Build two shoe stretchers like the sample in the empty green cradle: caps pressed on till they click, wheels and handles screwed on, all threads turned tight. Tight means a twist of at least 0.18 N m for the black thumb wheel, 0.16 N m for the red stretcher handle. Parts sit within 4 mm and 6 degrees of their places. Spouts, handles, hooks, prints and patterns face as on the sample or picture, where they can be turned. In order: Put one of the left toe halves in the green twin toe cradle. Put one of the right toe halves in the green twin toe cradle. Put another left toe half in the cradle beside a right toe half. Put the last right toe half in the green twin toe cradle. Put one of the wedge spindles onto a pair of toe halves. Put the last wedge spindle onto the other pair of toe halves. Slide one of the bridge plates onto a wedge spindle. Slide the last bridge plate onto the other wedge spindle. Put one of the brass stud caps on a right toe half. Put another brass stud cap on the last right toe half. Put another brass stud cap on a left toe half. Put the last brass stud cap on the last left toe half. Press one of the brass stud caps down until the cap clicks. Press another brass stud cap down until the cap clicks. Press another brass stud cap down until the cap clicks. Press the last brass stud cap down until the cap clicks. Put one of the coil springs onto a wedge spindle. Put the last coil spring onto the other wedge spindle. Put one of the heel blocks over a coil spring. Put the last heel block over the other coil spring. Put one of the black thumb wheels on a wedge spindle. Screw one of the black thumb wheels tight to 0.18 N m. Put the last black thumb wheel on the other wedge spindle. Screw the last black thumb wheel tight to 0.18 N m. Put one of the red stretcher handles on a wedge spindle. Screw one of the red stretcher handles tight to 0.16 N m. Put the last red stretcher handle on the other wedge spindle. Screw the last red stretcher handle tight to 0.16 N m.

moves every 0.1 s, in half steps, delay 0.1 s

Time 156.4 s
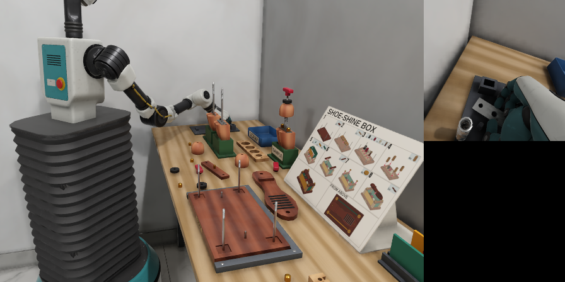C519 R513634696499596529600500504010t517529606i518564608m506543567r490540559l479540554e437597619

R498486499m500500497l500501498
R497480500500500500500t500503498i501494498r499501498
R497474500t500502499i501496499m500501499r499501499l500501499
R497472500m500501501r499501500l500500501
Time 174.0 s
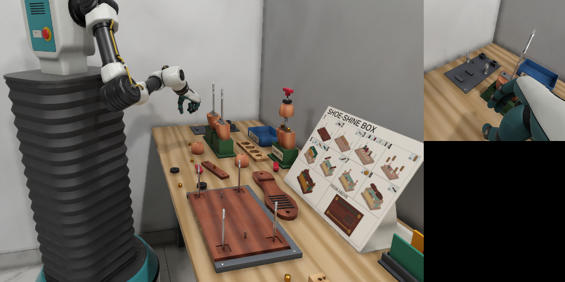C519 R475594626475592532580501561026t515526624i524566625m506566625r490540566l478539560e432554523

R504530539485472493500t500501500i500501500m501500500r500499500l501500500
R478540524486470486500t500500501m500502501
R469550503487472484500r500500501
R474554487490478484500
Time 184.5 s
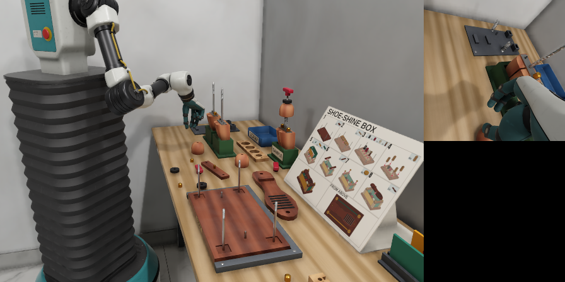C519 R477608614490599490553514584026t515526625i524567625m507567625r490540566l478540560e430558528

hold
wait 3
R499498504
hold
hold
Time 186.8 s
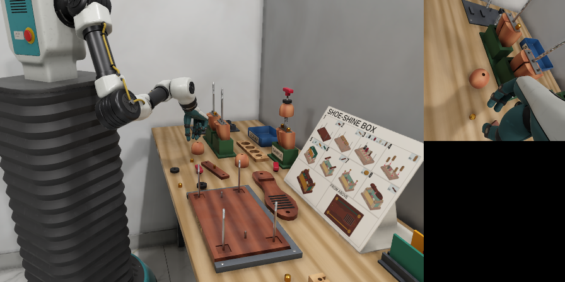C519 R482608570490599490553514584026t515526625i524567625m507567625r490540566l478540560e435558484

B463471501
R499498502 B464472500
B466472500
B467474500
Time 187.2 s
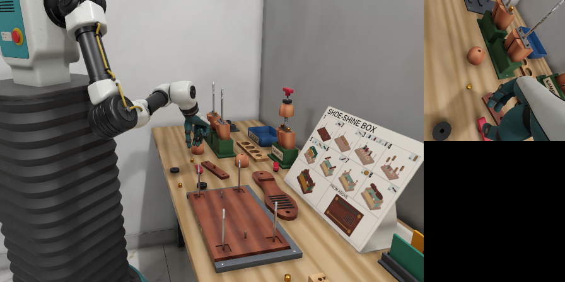C519 R484608550490599490553513584026t515526625i524567625m507567625r490540566l478540560e438558464

B469476501
B472478501
B475479500
B478482500
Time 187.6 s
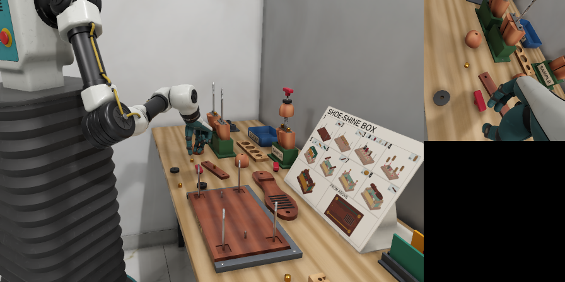C519 R486607534490599490553513584026t515526625i524567625m507567625r490540566l478540560e440558449

B481485500
B485488500
B489491500
B493495500
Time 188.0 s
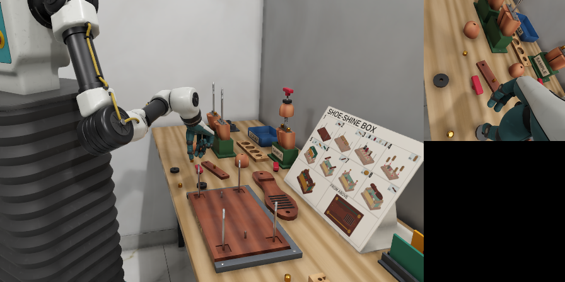C519 R487608525490599490553513584026t515526625i524567625m507567625r490540566l478540560e441558440

B497498500
hold
hold
hold
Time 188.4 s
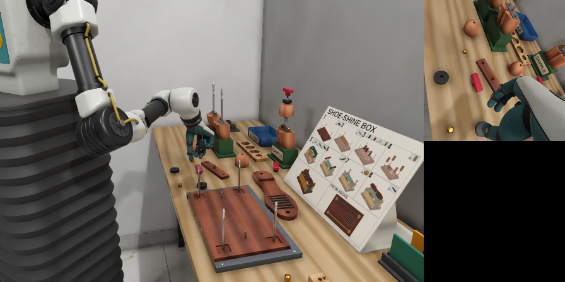C519 R487608525490599490553514584026t515526625i524567625m507567625r490540566l478540560e441558439

hold
R494506498503496500500
R485514496506492502500
R471530492510484503500
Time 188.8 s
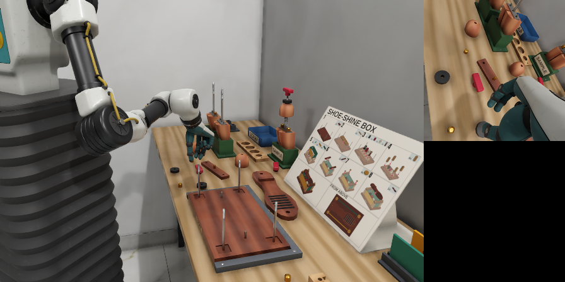C519 R486609524490599491551513585026t515526625i524567625m507567625r490540566l478540560e441558438

R459544488515476504500
R453552485517472504500
R456550485517474504500
R468536489513480503500
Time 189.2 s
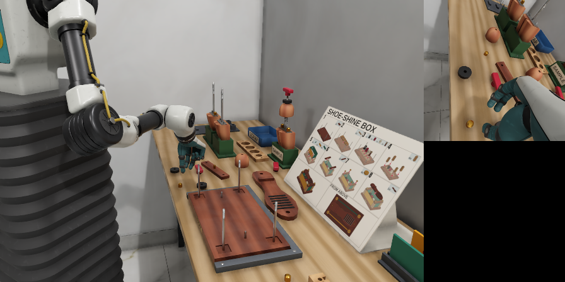C519 R477620521488599501533503594026t515526625i524567625m507567625r490540566l478540560e436554431

R481520495506488502500
R490508500502494501500
R496502502502498501500
hold
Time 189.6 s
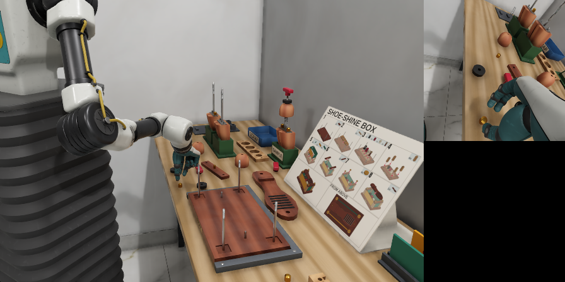C519 R474623520487599504527500596026t515526625i524567625m507567625r490540566l478540560e435554430

hold
R498504503
R496514505
R498524506
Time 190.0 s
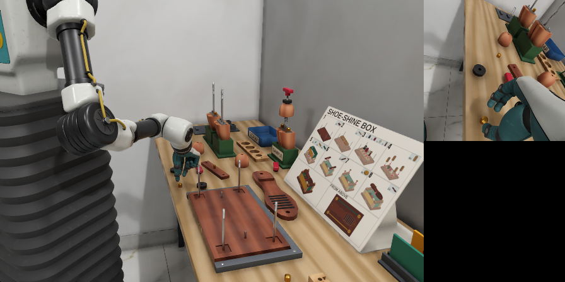C519 R474625520487599504527500596026t515526625i524567625m507567625r490540566l478540560e434555430

R499530504
R499528502
R499518502
R499508502
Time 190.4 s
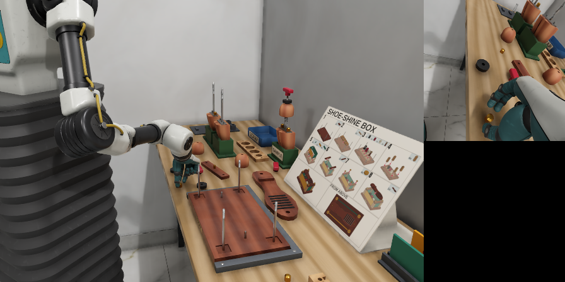C519 R474630521486599504527500596026t515526625i524567625m507567625r490540566l478540560e432557433

hold
hold
Rt500506500i500495500m499495500
hold
Rt500506500i500495500m500495500
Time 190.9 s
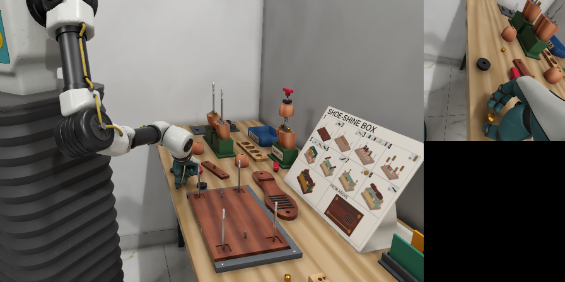C519 R474631521486599504527500596018t515530625i524564625m506564625r490540566l478540560e431558434

Rt500505500i500495500m500495500
Rt500505500i500495500m500495500
Rt500505500i500495500m500495500
Rt500501500i500495500m500499500
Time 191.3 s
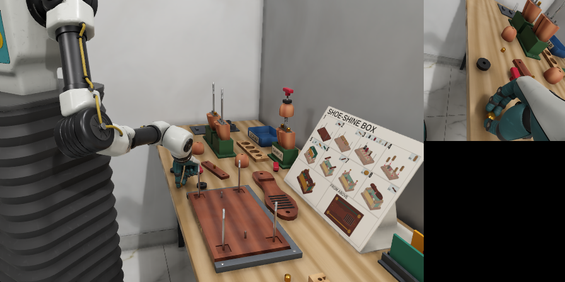C519 R474631521486599504527500596008t515535625i524558626m506559626r490540566l478540560e431558433

Ri500494500
Rt500504499i499499500m500498499
Rt500510497i499499499m500495498r500500499l501500499
Rt501512496i499498498m500494498r500500497l501500497
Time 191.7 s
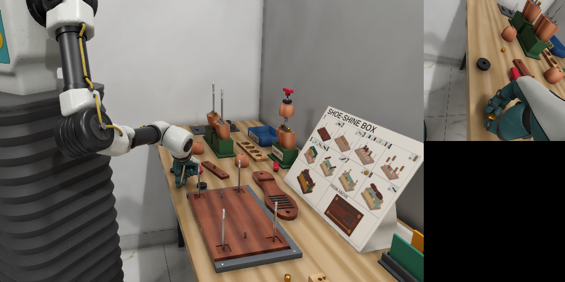C519 R474631521486599504527500596007t515536625i524556626m506559626r490540566l479540559e431558433

hold
Rt500509497i499496498r500500497l500500497
R500490503r500500497l500500498
R500478503l500500498
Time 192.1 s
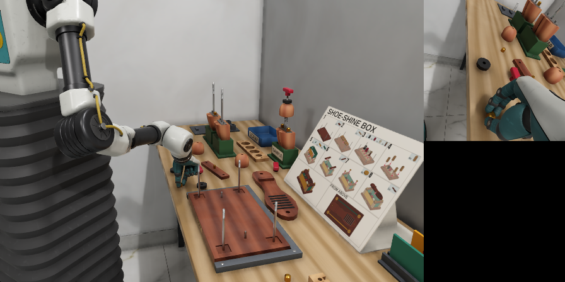C519 R474630521486599504527500596005t516537624i524556625m506559626r490540562l479540556e432557433

R499464502t500509497m499493497r500500497l501501498
R499456502l501501498
R498460503t500510497r500501497l500501498
R498472503i499496499l500500498
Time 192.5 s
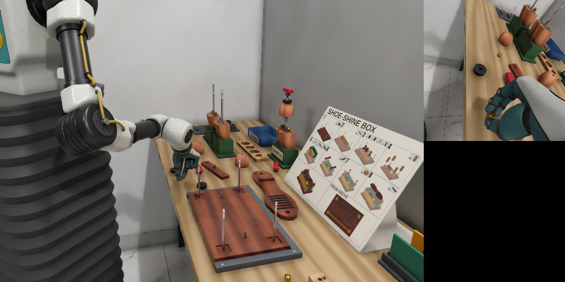C519 R474623520487599504527500596005t516537624i524556625m506558626r490540559l479541553e435554429

R499484504l500500498
R500494503i499495499r499501499l500501498
hold
Rt500511497i499495498r500501499
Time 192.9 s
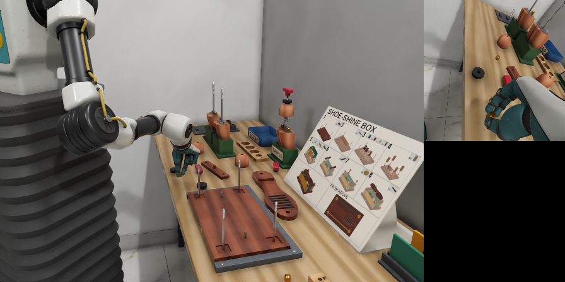C519 R474621521487599504527500596005t516537624i524556625m506558626r490541557l478542551e436553429

R499498504m500493497r500501499
R504494511500502500500r500502499
R511488522500506500500t500512496m500492496
R519482541498510499500
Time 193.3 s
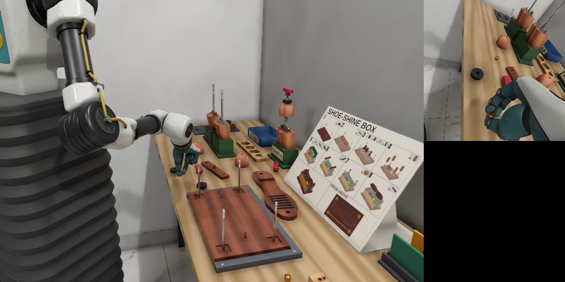C519 R475620522487599504529500596005t516537625i524555625m506558626r490543556l478542551e436554430

R528476558497516500500
R537468576500522500500
R542464588500526500500
R545462595500528500500
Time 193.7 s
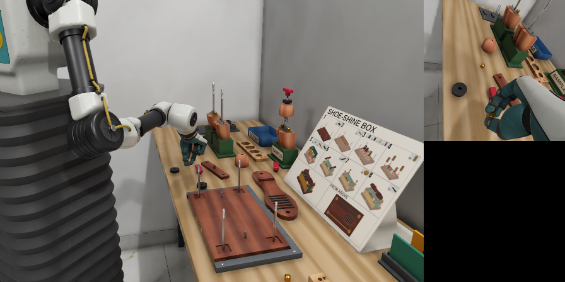C519 R481615535487599506541500591004t516537625i524555625m506558626r490543556l478542551e435561441

R546462596498528499500
R547462594498528499500
R546462593498528499500
R546464593500526497500
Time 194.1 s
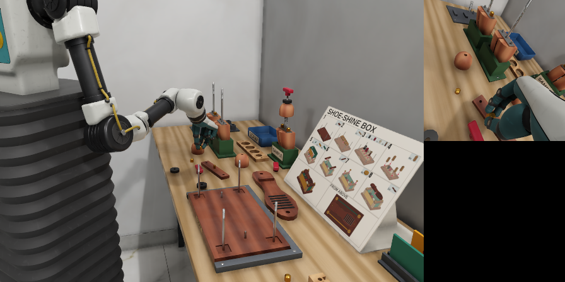C519 R491607555488599508559501581004t516537625i524555625m506558626r490543556l478542551e434569466

R544464592501526498500
R544462592500528500500
R544462592498528499500
R544462592500528497500
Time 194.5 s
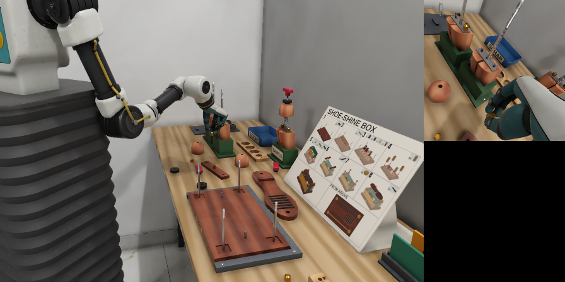C519 R503599578490599510576501565004t516537625i524555625m506558626r490543556l478542551e437566498

R544464589501526498500
R539468580501524498500
R531474563500520497500
R519480543500514497500
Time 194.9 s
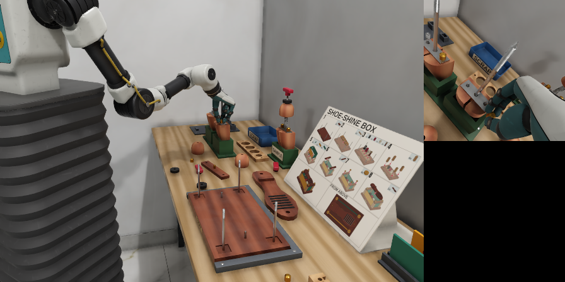C519 R512593595492599511586501551004t516537625i524555625m506558626r490543556l478542551e442557517

R510486526501508498500
R504492511
hold
Rt499512496
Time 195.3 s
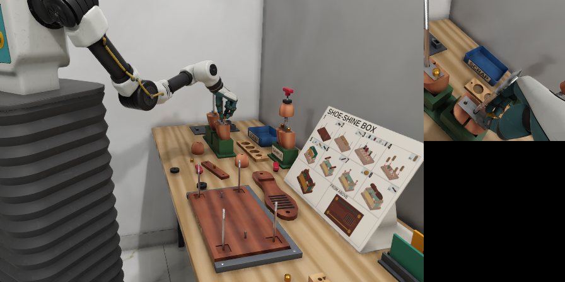C519 R514592599493599512588500548004t516537625i524555625m506558626r490543556l478542551e443554521

R496498499
hold
hold
R497496498
R495496496
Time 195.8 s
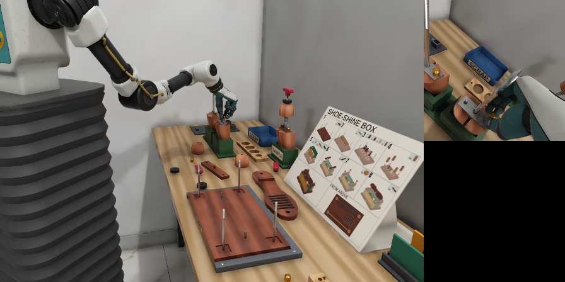C519 R514592599493599512588500548004t515537625i524555625m506558626r490543556l478542551e443554521

hold
hold
hold
R496502499500502500500
R495508496
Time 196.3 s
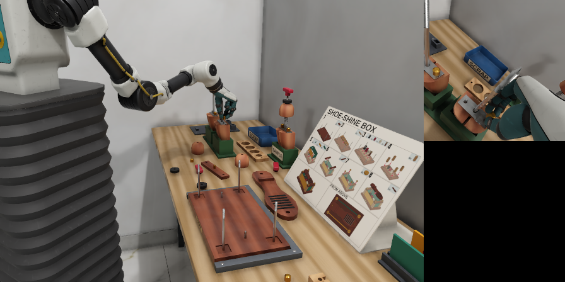C519 R513592598493599512588500548004t515537625i524555625m506558626r490543556l478542551e442554521

R495512496
R498510499
R498508499
R498506499
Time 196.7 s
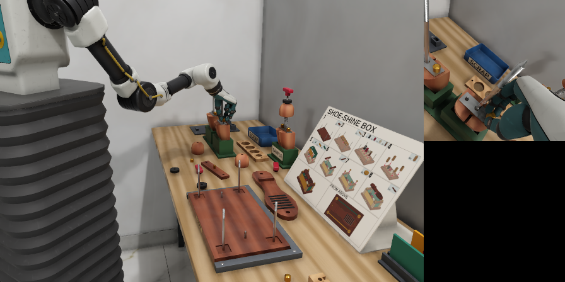C519 R513595598493599512588500547004t515537625i524555625m506558626r490543556l478542551e442555520

hold
R497498500
hold
hold
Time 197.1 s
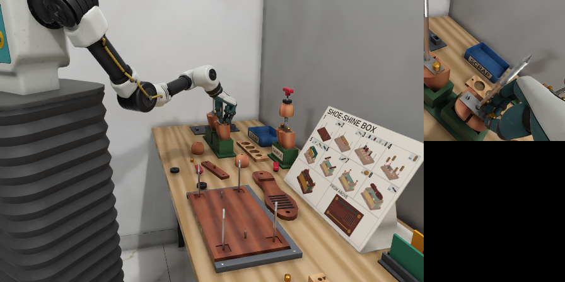C519 R513596598493599512588500547004t515537625i524555625m506558626r490543556l478542551e442555520

hold
hold
hold
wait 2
Rt499506498i500498499m500496498
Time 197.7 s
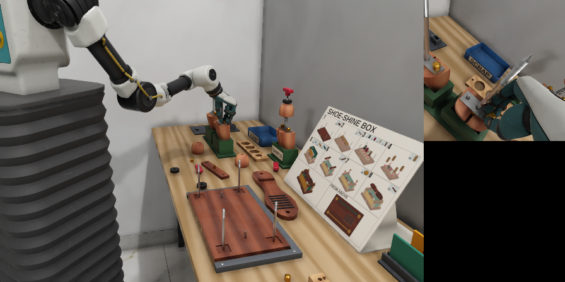C519 R513596598493599512588500547004t515537625i524555625m506558626r490543556l478542551e442555520

Rt501500500i500499500m500499500
Rt500498500i500502500m500502500
Rt500496500i500504500m500504500
Rt500492500i501509500m500508500r500499502l500499501
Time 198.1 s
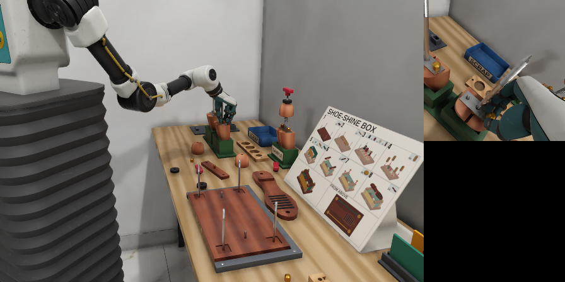C519 R513596598493599512588500547010t515534625i524557625m506561626r490543556l478542551e442555520

Rt500493499i500509500m500507499r500497503l500498505
R498496499i499505500m500503499r500499505l500499504
Rt500499500r500499503l501498504
R498490499r500500502l501499504
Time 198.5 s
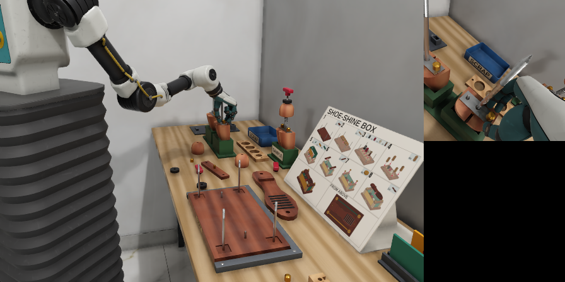C519 R513596598493599512588500547023t515528624i523565625m506566625r490541560l478540555e442555520

R498482499r500499505l501499504
R498470493
R501460483r500499503
R502460476r500500502l500500501
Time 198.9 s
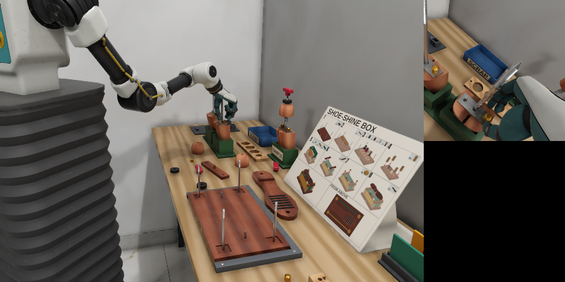C519 R514591596494599512588500547022t515528625i523565625m506566625r490540565l479539559e442555519

R503470477
R501484486
R499492494
hold
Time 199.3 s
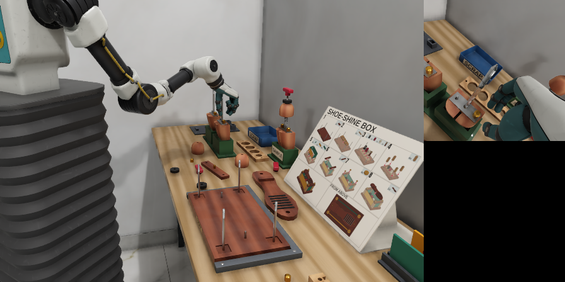C519 R514587593493599512588500547022t515528625i523565625m506566625r490540566l479539560e443556517

hold
R493498489500504500500t500498500i500502501m501501501
R492502475497512500500
R487508456494524501500i500502500
R482512437492536501500
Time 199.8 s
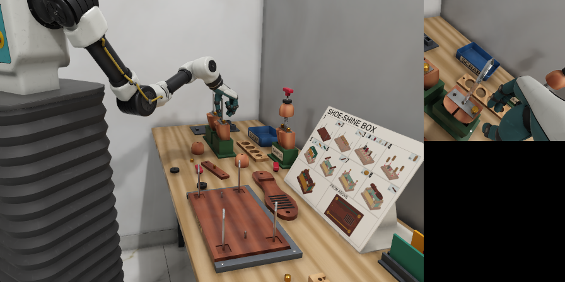C519 R513588588494599511592501539026t515526625i523567626m507567626r490540566l479539560e441558515

R477518417490548500500
R473520402490554500500
R473518396492554501500
R475516393494554501500
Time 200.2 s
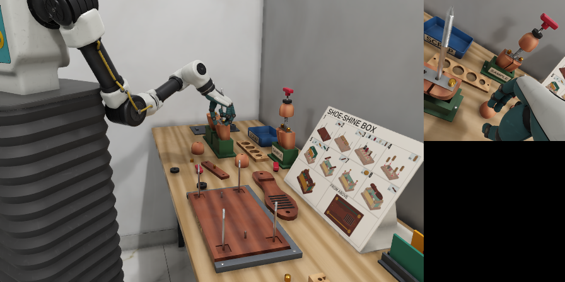C519 R509592571497600507600503508026t515526625i523568625m507567626r490540566l479539560e435563509

R479516391494552501500
R481514390497548500500
R485508391500544500500
R486506389502540501500
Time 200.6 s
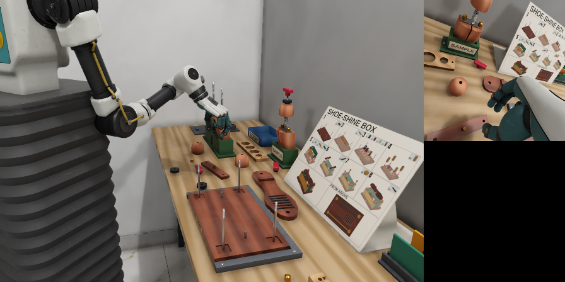C519 R505596548499600506596503471026t515526625i523568625m507567626r490540566l479539560e430568496

R489504389502534501500
R493504390500530500500
R498502391498526499500
R501502390498522499500
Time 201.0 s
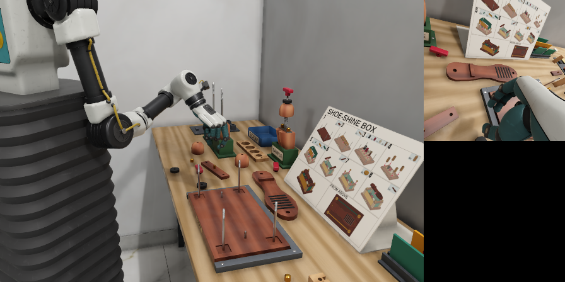C519 R504598521501600508584503447026t515526625i523568625m507567626r490540566l479539560e433570471

R505504391496518499500
R508504394491516498500
R511506396488514496500
R514508396488512496500
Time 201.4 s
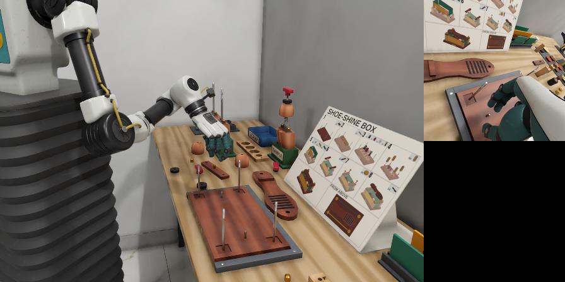C519 R506599497504600503577499436026t515526625i523568625m507567626r490540566l479539560e441561445

R517510398487512494500
R520514398485512493500
R524516399488512493500
R527518399488514493500
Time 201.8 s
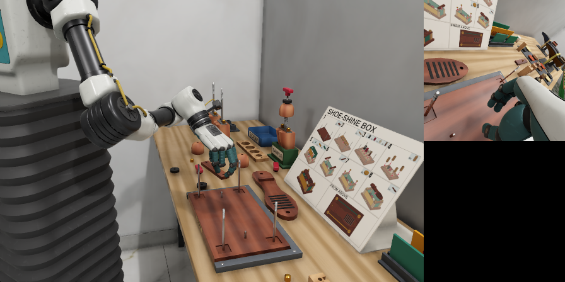C519 R511603475508599493571489431026t515526625i523568625m507567626r490540566l479539560e451544426

R530518401491514493500
R533520404493516492500
R536522403496518492500
R539524403499518492500
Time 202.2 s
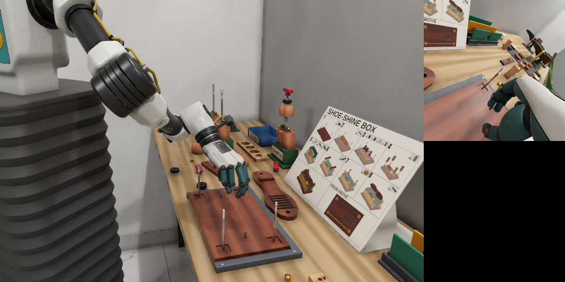C519 R518608453513598487562482423026t515526625i523568625m507567626r490540566l479539560e462524418

R542524406502520494500
R544524407507522495500
R547524407511522496500
R547526407512524497500
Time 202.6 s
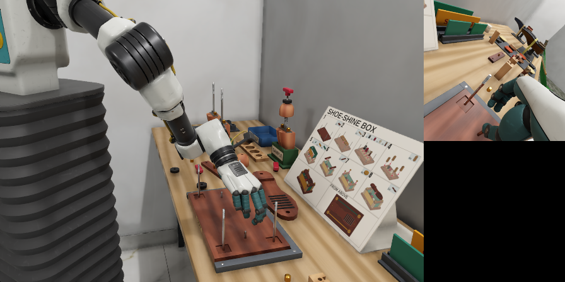C519 R528614432515598490548484414026t515526625i523568625m507567626r490540566l479539560e469513418

R547526409514524498500
R547526412516526500500
R544520423516522500500
R536518436514518501500
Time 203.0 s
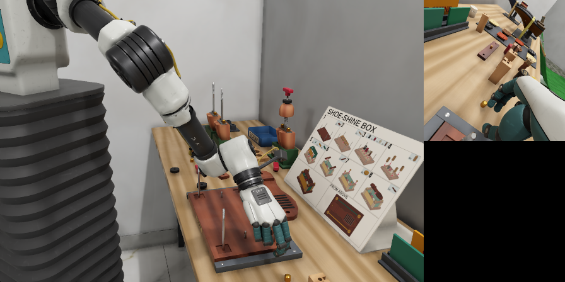C519 R538620415514599498534493406026t515526625i523568625m507567626r490540566l479539560e467517418

R525510456510514500500
R512506476506508499500
R502500491
R498496499500502500500
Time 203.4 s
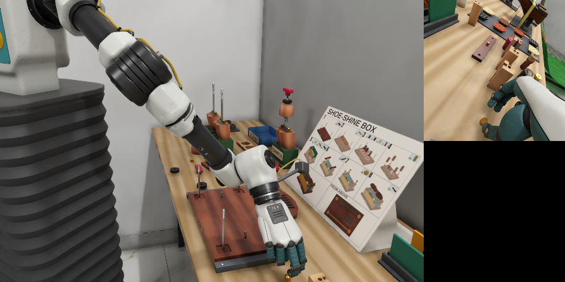C519 R543623406513599504526500403026t515526625i523568625m507567626r490540566l479539560e466524421

hold
hold
hold
hold
R496494505
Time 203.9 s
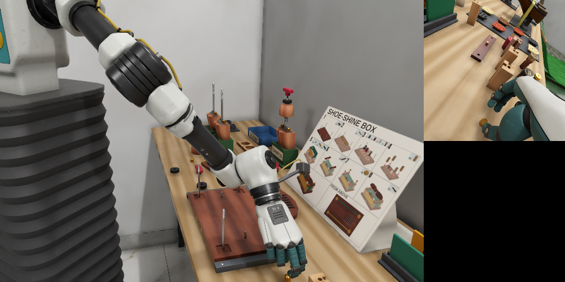C519 R543623406513599504525500403026t515526625i523568625m507567626r490540566l479539560e466524421

R498494506
hold
hold
hold
R498500503
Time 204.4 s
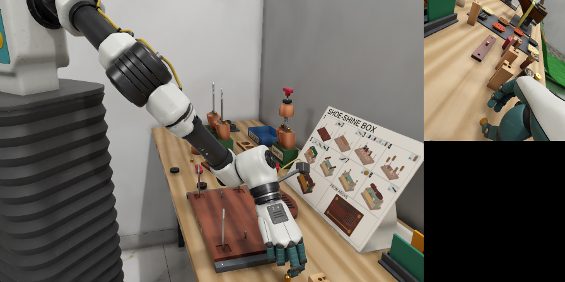C519 R543623407513599504525500403026t515526625i523568625m507567626r490540566l479539560e466524421

R496508502
R496520502
R496530502
R498526503
